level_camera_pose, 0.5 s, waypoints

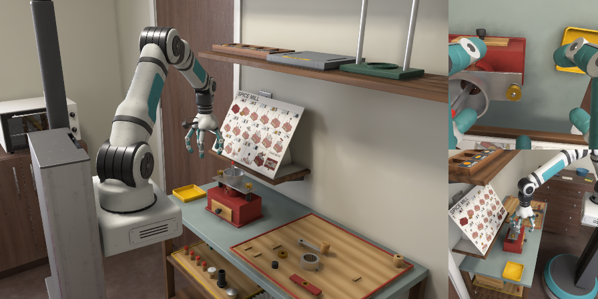R -73 548 1524, 0 100 0, 19 0 98, 104, tips 0 -65 147, 54 -17 147, 34 47 147, -33 46 147, -56 -18 147. Camera 818, 0 34 94, 100 0 0
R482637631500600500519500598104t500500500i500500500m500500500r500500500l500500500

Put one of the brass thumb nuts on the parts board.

R496649638500600500494500600067t500517500i479507500m487482500r513482500l521507500
